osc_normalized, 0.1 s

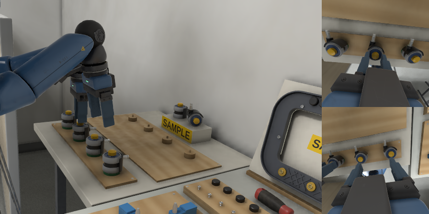R 349 -128 141, 17 0 -99, 1 -100 0, 80. L 354 68 81, 0 0 -100, -8 -100 0, 35. Base. Camera 19 -932 417, 52 81 -27, 85 -52 7

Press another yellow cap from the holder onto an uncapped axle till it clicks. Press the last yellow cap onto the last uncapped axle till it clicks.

[0.000, 0.000, 0.000, 0.000, 0.000, 0.000, -0.71, -0.001, 0.002, -0.025, 0.000, 0.000, 0.000, 0.27, 0.000, 0.000, 0.000]
